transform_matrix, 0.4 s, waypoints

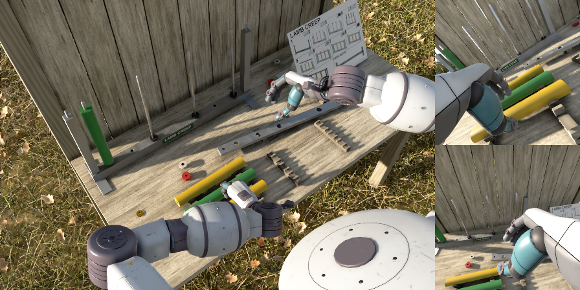R 662 -327 416, 24 48 -84, 90 -43 1, 50, tips 22 23 153, 33 94 155, 9 93 155. L 617 -144 92, 31 0 -95, -95 -1 -31, 53, tips 21 -22 153, 33 -95 154, 9 -95 155. Base. Camera 68 269 1326, 51 -32 -80, -58 -82 -4
right matrix: 0.356 0.903 0.240 0.662 0.766 -0.429 0.479 -0.327 0.535 0.013 -0.845 0.416; gripper: 0.050; thumb: 0.022 0.023 0.153; index: 0.033 0.094 0.155; middle: 0.009 0.093 0.155
left matrix: 0.014 -0.951 0.310 0.617 -1.000 -0.014 0.003 -0.144 0.002 -0.310 -0.951 0.092; gripper: 0.053; thumb: 0.021 -0.022 0.153; index: 0.033 -0.095 0.154; middle: 0.009 -0.095 0.155
base: 0.000 0.000 0.000

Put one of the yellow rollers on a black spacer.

right matrix: 0.367 0.909 0.197 0.637 0.802 -0.416 0.429 -0.358 0.472 0.001 -0.882 0.434; thumb: 0.022 0.022 0.153; middle: 0.009 0.094 0.155
left matrix: 0.014 -0.951 0.309 0.617 -1.000 -0.014 0.002 -0.144 0.002 -0.309 -0.951 0.092; gripper: 0.052; thumb: 0.021 -0.023 0.153; middle: 0.009 -0.094 0.155
